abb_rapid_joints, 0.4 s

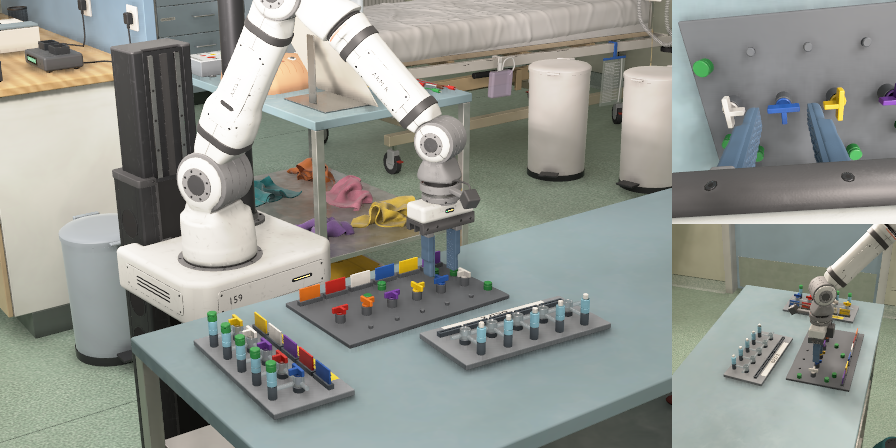R joints -21 21 114 0 45 27, 500 167 917, 1 0 -100, -11 -99 0, 39. Torso joints 445. Base. Camera 1713 -1031 1604, -74 59 -34, 63 77 -3
MoveAbsJ [-20.8,21.3,113.6,-0.1,44.6,26.9], vmax, fine, tool0;
g_MoveTo 39.1;
Set_torso [445.3];
Set_base [0.0,0.0,0.0];

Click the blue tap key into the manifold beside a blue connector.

MoveAbsJ [-20.8,23.1,114.5,-0.1,41.9,26.9], vmax, fine, tool0;
Set_base [0.2,0.0,0.0];
